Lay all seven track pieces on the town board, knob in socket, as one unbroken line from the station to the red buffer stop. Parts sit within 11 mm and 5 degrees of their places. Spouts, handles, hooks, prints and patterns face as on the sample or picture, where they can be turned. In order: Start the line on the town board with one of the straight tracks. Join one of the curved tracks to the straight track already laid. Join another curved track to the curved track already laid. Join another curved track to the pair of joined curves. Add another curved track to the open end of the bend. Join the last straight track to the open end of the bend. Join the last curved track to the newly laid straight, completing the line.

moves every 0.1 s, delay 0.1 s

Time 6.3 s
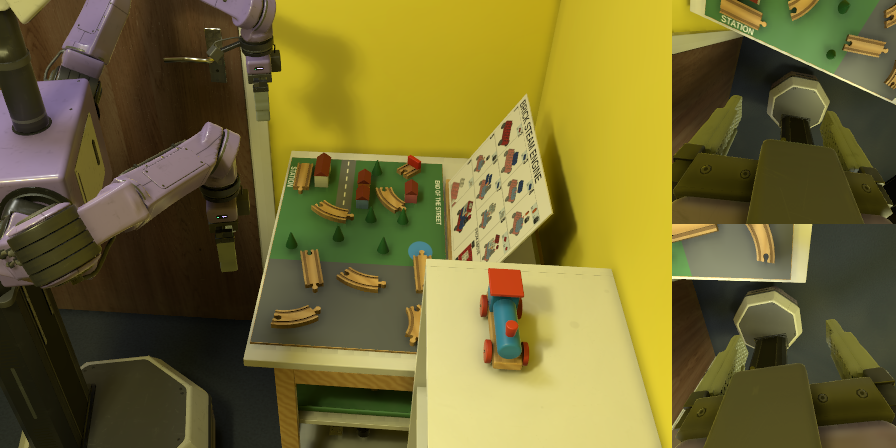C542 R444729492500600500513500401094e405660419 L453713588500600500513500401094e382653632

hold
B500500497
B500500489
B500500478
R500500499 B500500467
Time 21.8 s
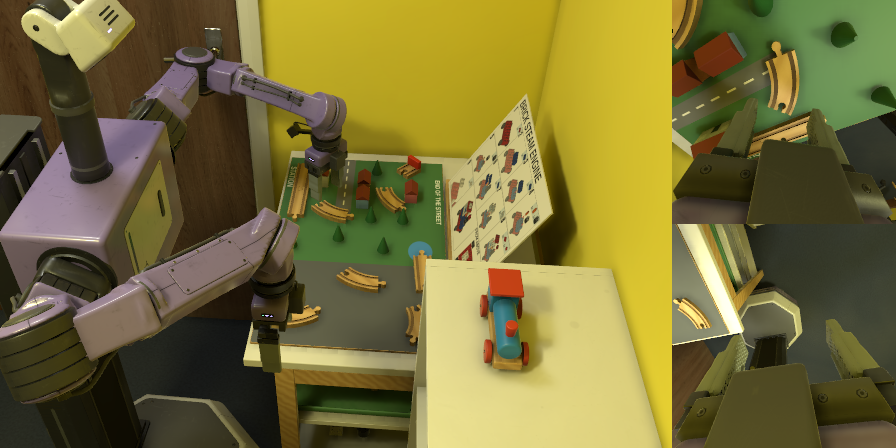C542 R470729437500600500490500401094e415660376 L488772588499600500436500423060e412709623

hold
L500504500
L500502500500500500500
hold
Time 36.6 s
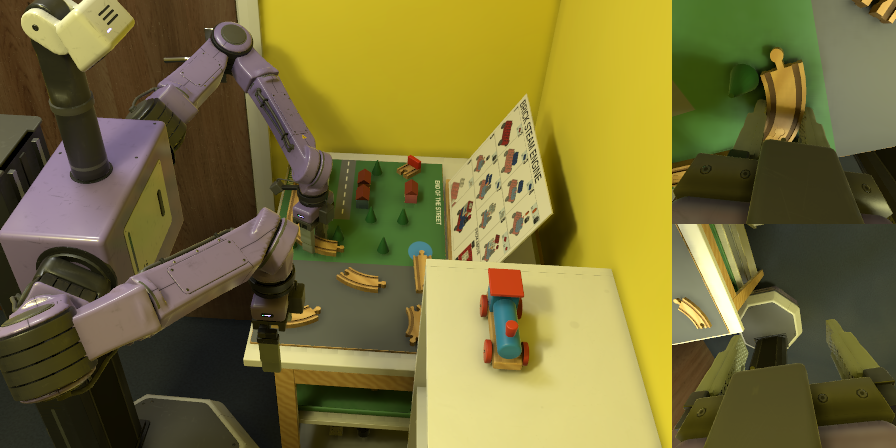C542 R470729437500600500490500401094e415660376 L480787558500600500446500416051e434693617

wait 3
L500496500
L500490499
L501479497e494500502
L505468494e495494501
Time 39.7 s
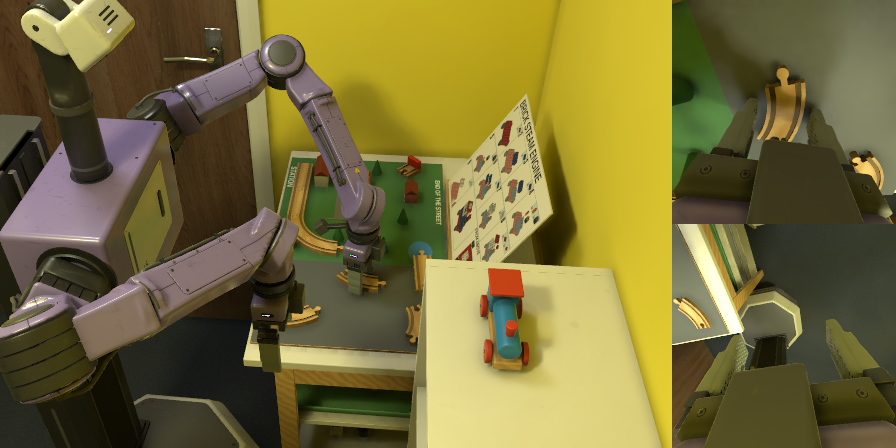C542 R470729437500600500490500401094e415660376 L506787528500600500461500408060e466684584

hold
L500500500500500500468
hold
hold
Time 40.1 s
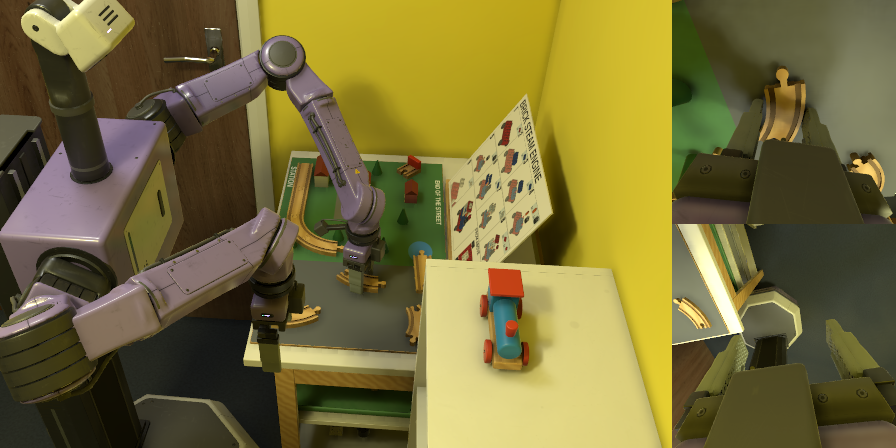C542 R470729437500600500490500401094e415660376 L506787528500600500461500408040e466685584

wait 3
L500495500e498501504
L500489501500499500500
L499477504500497500500
L499467510500492500500
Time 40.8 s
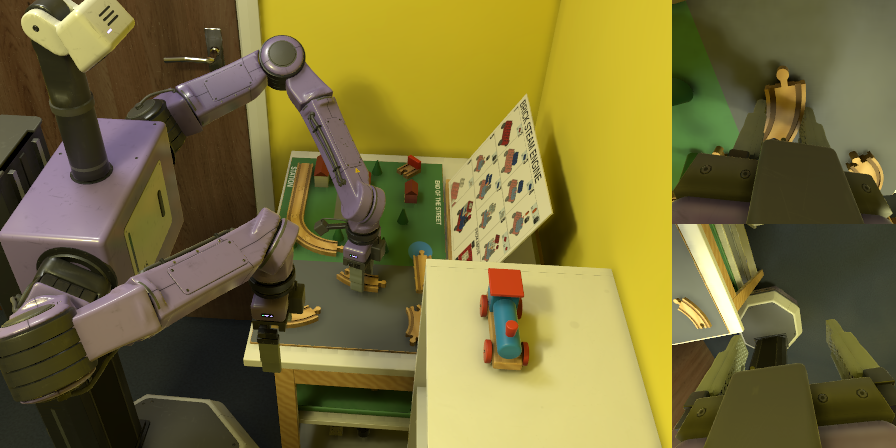C542 R470729437500600500490500401094e415660376 L507786528500600500461500408040e466685585

L498462524500481500500
L498464540500469501500e472481530
L498476555500458501500e468487536
L497490563500452501500e467495537
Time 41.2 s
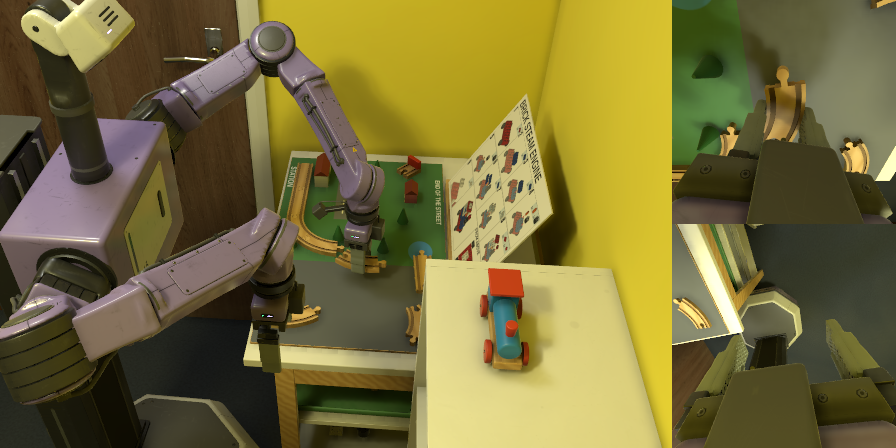C542 R470729437500600500490500401094e415660376 L506775534501600500476500403040e460679590

L497506559500455501500
L497517547500463500500
L498525530501476500500
L499527516501487500500
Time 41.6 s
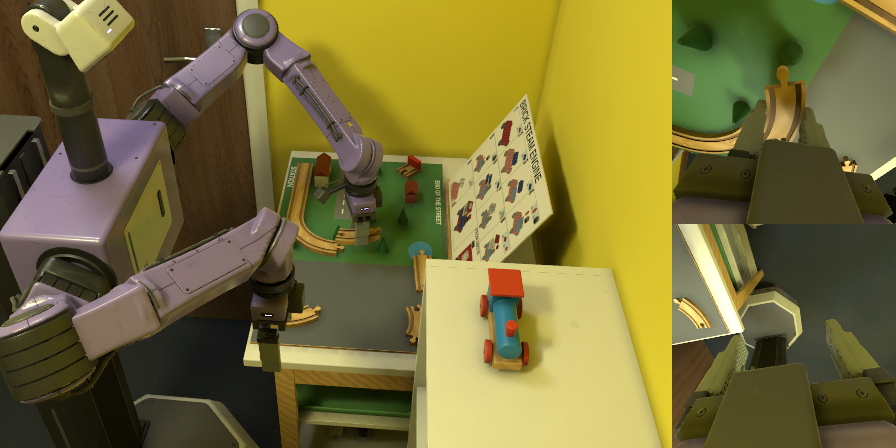C542 R470729437500600500490500401094e415660376 L505774552500600499524499403040e451678600

L500522507
L500515502
L500508501
hold
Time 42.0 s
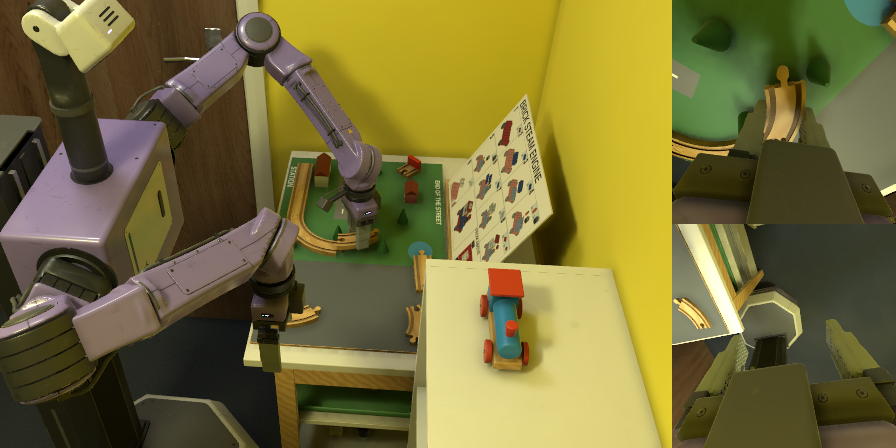C542 R470729437500600500490500401094e415660376 L505782556500600500535500406040e452680600

hold
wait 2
L500501500
L500502500
L500504500
